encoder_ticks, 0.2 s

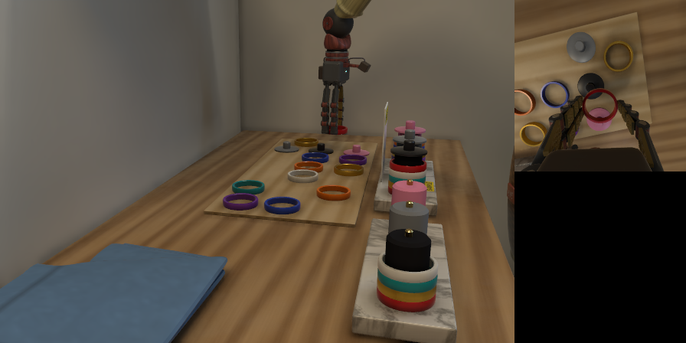R joints 42 43 26 66 0 44 -26, 558 -472 85, 1 -1 -100, -27 -96 0, 71. Torso joints 314. Base. Camera 506 1030 372, 17 -95 -27, -98 -18 -1
2524,2540,2340,2800,2047,2551,1752,71,314,0,0,2048

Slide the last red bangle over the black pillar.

2478,2468,2375,2879,2050,2516,1790,63,314,0,0,2048
